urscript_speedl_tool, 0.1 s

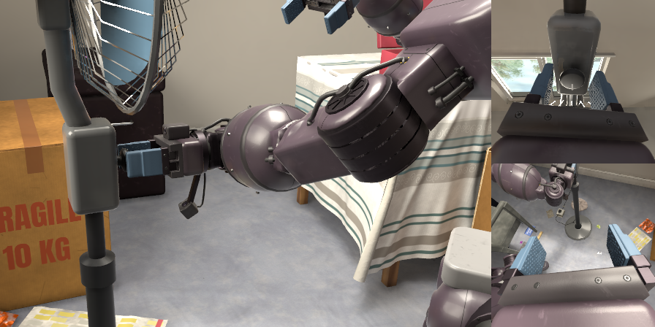R 127 136 1134, -61 52 -59, -72 -6 69, 94. L -167 320 825, -92 0 -39, 39 -16 -91, 55. Camera 1140, 1 36 93, 100 -3 0

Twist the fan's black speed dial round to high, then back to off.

speedl(in_tool([0.000, 0.000, 0.000, 0.00, 0.00, 0.00]), a=5) # right
rq_move(0) # right
speedl(in_tool([0.000, -0.003, -0.066, 0.00, 0.00, 0.00]), a=5) # left
rq_move(0) # left
